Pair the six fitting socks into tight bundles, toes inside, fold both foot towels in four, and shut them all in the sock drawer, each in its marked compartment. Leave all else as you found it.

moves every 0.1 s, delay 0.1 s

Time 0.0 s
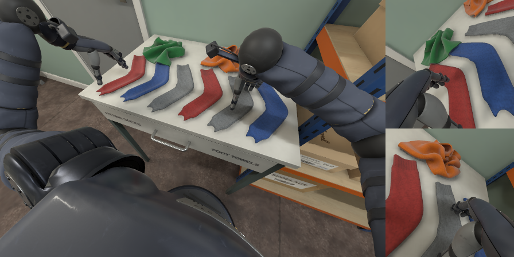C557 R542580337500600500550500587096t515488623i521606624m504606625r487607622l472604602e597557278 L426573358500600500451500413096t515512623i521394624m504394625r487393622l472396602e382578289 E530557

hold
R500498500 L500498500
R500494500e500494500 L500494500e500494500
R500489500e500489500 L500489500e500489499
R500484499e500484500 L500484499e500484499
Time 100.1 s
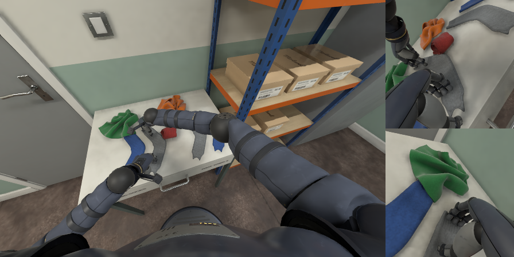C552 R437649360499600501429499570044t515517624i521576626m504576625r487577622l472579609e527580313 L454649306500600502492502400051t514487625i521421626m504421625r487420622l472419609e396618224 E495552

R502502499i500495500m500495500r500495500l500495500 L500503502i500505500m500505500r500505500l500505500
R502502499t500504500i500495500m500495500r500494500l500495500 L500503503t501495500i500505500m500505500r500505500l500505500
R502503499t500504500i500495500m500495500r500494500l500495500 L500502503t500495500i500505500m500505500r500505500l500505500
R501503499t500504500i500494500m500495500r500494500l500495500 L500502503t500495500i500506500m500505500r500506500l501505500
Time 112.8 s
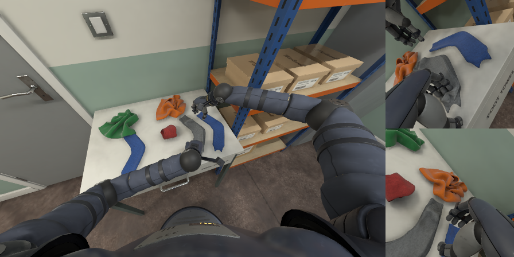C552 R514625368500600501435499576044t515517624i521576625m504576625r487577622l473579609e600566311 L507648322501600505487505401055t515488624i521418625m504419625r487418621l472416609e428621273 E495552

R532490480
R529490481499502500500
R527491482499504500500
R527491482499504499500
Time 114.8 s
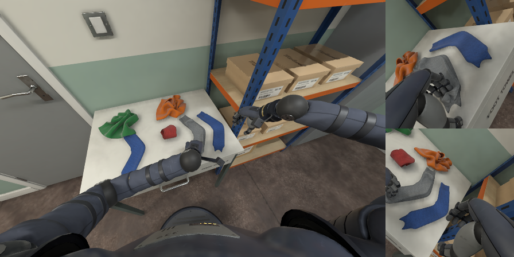C552 R555612339500600500450500587044t515517624i521576625m504576625r487577622l473579609e634557272 L507648323500600505487505401055t515488624i521418625m504419625r487418621l472416609e428621273 E495552

L501497504
L501501505
L502503504
L502505503
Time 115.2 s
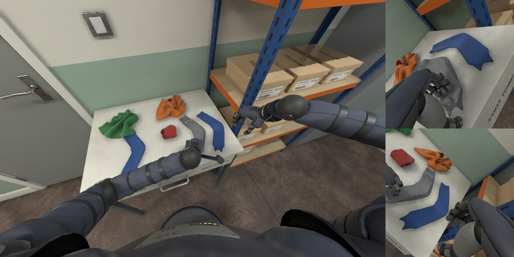C552 R555612339500600500450500587044t515517624i521576625m504576625r487577622l473579609e634557273 L508648325501600505486505401055t515488624i521419625m504419625r487418621l472416609e428621274 E495552

hold
hold
hold
L499501501
L500502501
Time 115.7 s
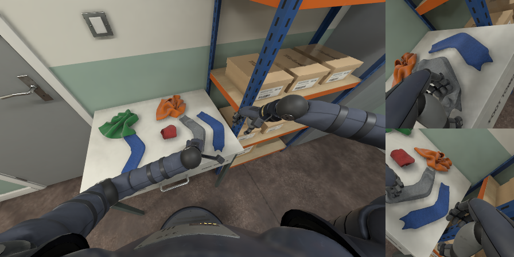C552 R555612339500600500450500587044t515517624i521576625m504576625r487577622l473579609e634557273 L508649325501600505486506401055t515488624i521419625m504419625r487418621l472416609e428621273 E495552

L500503500
hold
L500503500
Lt500500501
Lt500499501
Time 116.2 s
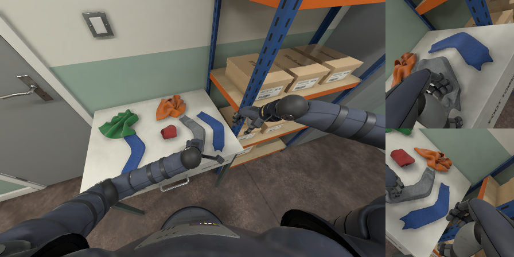C552 R555612339500600500450500587044t515517624i521576625m504576625r487577622l473579609e634557273 L508649326502600505486506401055t515488624i521419625m504419625r487418621l472416609e429621274 E495552

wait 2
Lt501495500i500505500m500505500r500505500l500505500
L499503501
L500502503499500500500i500505500m500505500r500505500l500505500
L500502504t500495500i500505500m500505500r500505500l500505500
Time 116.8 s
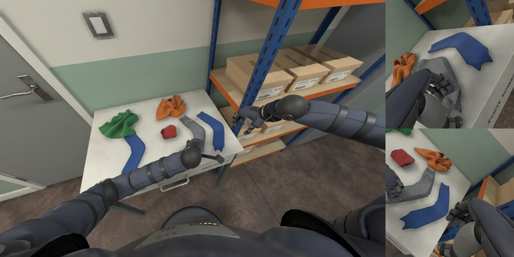C552 R555612339500600500450500587044t515517624i521576625m504576625r487577622l473579609e634557273 L508649326502600505486505401049t515487625i521423625m504423625r487423621l472421609e429621274 E495552

L500502503t500495500i500505500m500505500r500505500l500506500
L500502503t500495500i500505500m500504500r500505500l500505500
L500502503t500495500i500505500m500504500r500505500l501505500
L500502503499500501500t500495500i500505500m500504501r500505500l501505500
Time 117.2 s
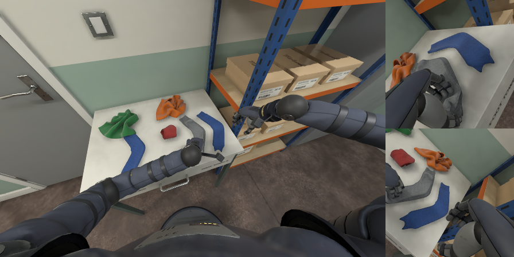C552 R555612339500600500450500587044t515517624i521576625m504576625r487577622l473579609e634557273 L508649327502600504486505401038t515481625i521429625m504429625r487429621l472427609e429621274 E495552

L500502503t500494500i500505500m500504501r500505500l500505500
L500502503t500494500i500505500m500504500r500505500l500505500
L500502502t500494500i500505500m500505500r500505500l500505500
L499502502t500494500i500505500m500505500r500505500l500505500
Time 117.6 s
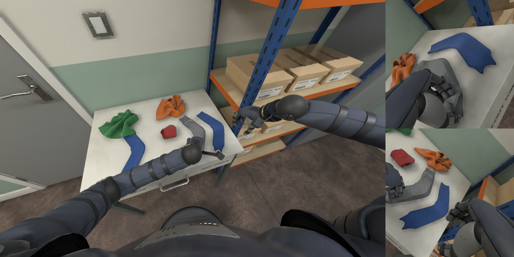C552 R555612339500600500450500587044t515517624i521576625m504576625r487577622l473579609e634557273 L508649328501600504486504401026t515475625i521434626m504434625r487436621l472434609e430620275 E495552

L500503502499500500500t500494500i500506500r500505500l500505500
L500503502t500494500i500506500m500504501r500505500l500505500
L500503502t500494500i500506500m500504501r500505500l500505500
L500503502498500500500t500494499i500506499m500505500r500505500l500505500
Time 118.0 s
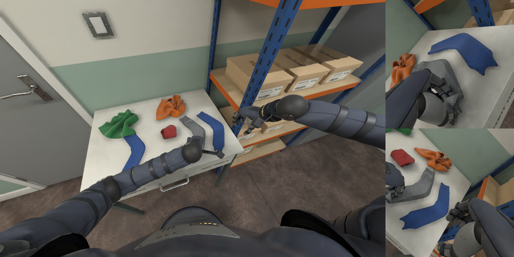C552 R555612339500600500450500587044t515517624i521576625m504576625r487577622l473579609e634557273 L509649330501600504486504401012t515468625i521441626m504440625r487442622l472441609e430620276 E495552

L500503502t500494500i500506500m500505500r500505500l500505500
L500503502t500494500i500506500m500505500r500505500l500505500
L500503502499500501500t500494499i500506499m500504500r500505500l500505500
L500503502t500493499i500507498m500505500r500505500l501505500
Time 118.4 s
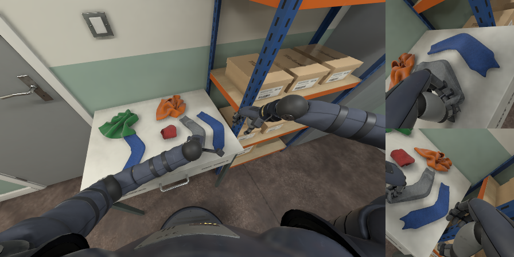C552 R555612339500600500450500587044t515517624i521576625m504576625r487577622l473579609e634557273 L509649331501600503486503401004t515465626i521447626m504446625r487448622l472447609e431620277 E495552

L500503502t500495498i500502499m500505500r500504500
Lm500505500
Lt501487497i499505499m500502499
Lt502473490i498512495m500504497
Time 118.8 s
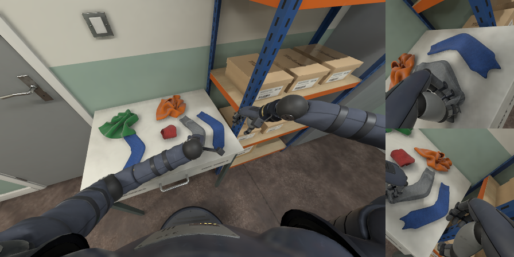C552 R555612339500600500450500587044t515517624i521576625m504576625r487577622l473579609e634557273 L509649331501600502486502401002t515466626i522448626m504450626r487453622l473451609e431620277 E495552

Lt504461482i498519491m501507495
Lt506458478i498521489m501510494
Lm501510495
Lt506459479
hold
L499501501497499501500i498522490
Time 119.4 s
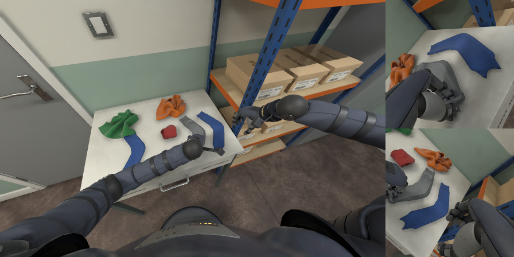C552 R555612339500600500450500587044t515517624i521576625m504576625r487577622l473579609e634557273 L509649331501600502486502401000t515463625i521448626m504448625r487453622l473451609e431620277 E495552

L499496503494499501500
L500491504491500501500
L501488505490500501500
L501488507490500502500
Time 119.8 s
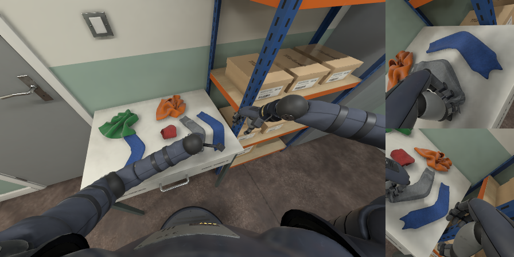C552 R555612339500600500450500587044t515517624i521576625m504576625r487577622l473579609e634557272 L509646332500600492486492401000t515463625i521447626m504449625r487453622l473451609e434617280 E495552

L502489508489500502500
L502489510488500502500
L502490512488500502500t505459479m501511495e513484519
L502492515488500502500e510478523
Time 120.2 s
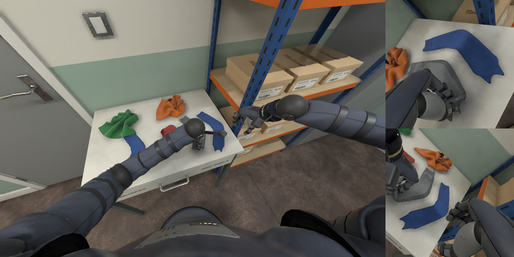C552 R555612339500600500450500587044t515517624i521576625m504576625r487577622l473579609e634557273 L509642335497597475487475404000t515463625i521448626m504449625r487453622l473451609e440612288 E495552

L502493517488500502500e509474524
L502496518487500502500e510473523
L502499518487500502500m499511494e512474521
L503502518487500501500e514474519
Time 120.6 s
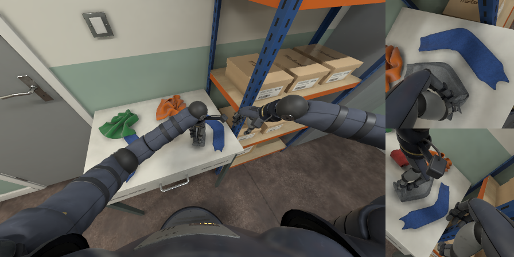C552 R555613339500600500450500587044t515517624i521576625m504576625r487577622l473579609e634557273 L510639342494590457488456411000t515463626i521447626m506449626r487453622l473451609e445601298 E495552

L503504518488500501500e517474516
L502506515489500502500e519475513
L501508512490499502500e519477511
L501509510491499501500e521480509
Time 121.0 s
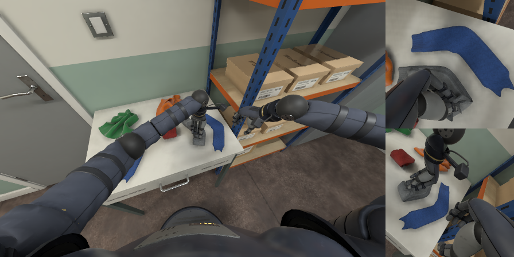C552 R555613339500600500450500587044t515517624i521576625m504576625r487577622l473579609e634557273 L511641348491580441489440421000t515463626i521447626m505449625r487453622l473451609e453590304 E495552

L501510509492500501500e523484504
R500499500 L501512507493500501500e525485501
L500513505494500501500e527486499
L500510504496500500500e521489497
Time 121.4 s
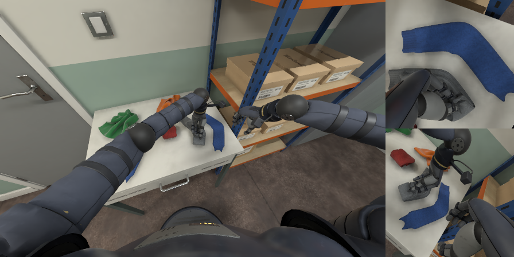C552 R555612339500600500450500587044t515517624i521576625m504576625r487577622l473579609e634557272 L512646351491572431490430429000t515462625i521447626m505449625r487453622l473451609e465582305 E495552

L499505501
hold
hold
hold
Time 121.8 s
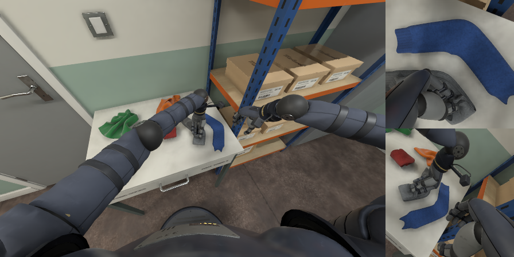C552 R555612339500600500450500587044t515517624i521576625m504576625r487577622l473579609e634557273 L512647352491570429490429431000t515462626i521448626m505449625r487453622l473451609e467581305 E495552

hold
L501497499
L500493497501500501500t504468485i499515493m499505497r500495501l498495501
L500491497t501492495i500495499m499491499r499484501l497486501e487499503
